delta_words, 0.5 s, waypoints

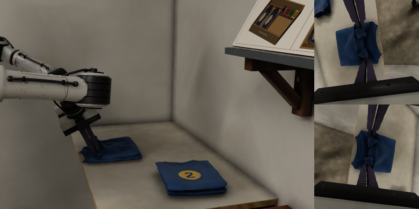R -206 444 1285, 31 88 37, 86 -42 27, 3. L -246 444 1412, 43 90 4, -86 42 -27, 4. Base. Camera 489, 0 21 98, 100 -2 0

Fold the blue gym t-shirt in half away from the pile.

R left 1 up 1 tipaway 0 open 15 L left 1 open 15 B500500500
